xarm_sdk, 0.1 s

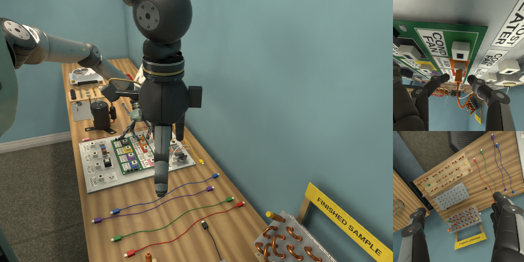R 540 -146 522, 0 0 -100, 0 100 0, 126, tips 0 -75 145, 23 74 147, 0 74 147, -23 74 147. L 356 616 56, 20 -64 -74, 93 36 -6, 34, tips 0 27 145, 23 -103 128, 0 -25 147, -23 -104 128. Base. Camera 574 -517 807, 4 85 -53, 100 -2 5
right.set_servo_cartesian([540.0, -146.4, 522.4, -179.9, -0.1, 179.9])
right.set_gripper_position(850)
right.move_thumb(0.0, -75.3, 145.1)
right.move_index(23.0, 73.6, 146.7)
right.move_middle(0.0, 73.6, 146.7)
right.move_ring(-23.0, 73.6, 146.7)
left.set_servo_cartesian([355.9, 616.5, 56.0, -175.6, 41.7, 114.2])
left.set_gripper_position(230)
left.move_thumb(0.0, 26.8, 144.9)
left.move_index(23.0, -103.2, 128.2)
left.move_middle(0.0, -25.0, 146.6)
left.move_ring(-23.0, -103.5, 128.3)
base.move(0.0, 0.0, 0.0)

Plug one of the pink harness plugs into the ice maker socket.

right.set_servo_cartesian([539.8, -146.5, 522.3, -180.0, -0.1, 179.9])
left.set_servo_cartesian([348.9, 629.5, 80.2, -175.6, 41.6, 114.3])
left.set_gripper_position(248)
left.move_thumb(0.0, 27.8, 144.4)
left.move_index(23.0, -102.3, 129.2)
left.move_middle(0.0, -26.9, 146.6)
left.move_ring(-23.0, -102.5, 129.3)
